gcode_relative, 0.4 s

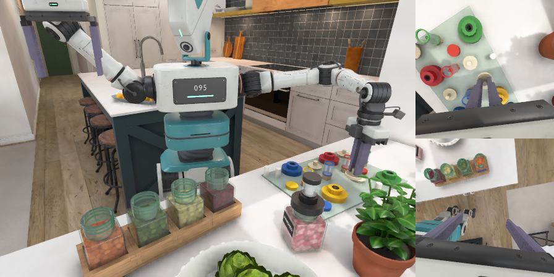R 343 -375 409, 0 0 -100, 0 -100 0, 128. L 459 466 78, 0 -1 -100, 100 -9 0, 15. Base. Camera 1063 -168 500, -90 19 -39, 21 98 0

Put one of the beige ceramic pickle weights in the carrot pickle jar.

T2 G91 G1 X8.3 Y-28.9 Z80.5 A0.0 B0.0 C0.0 S9.3
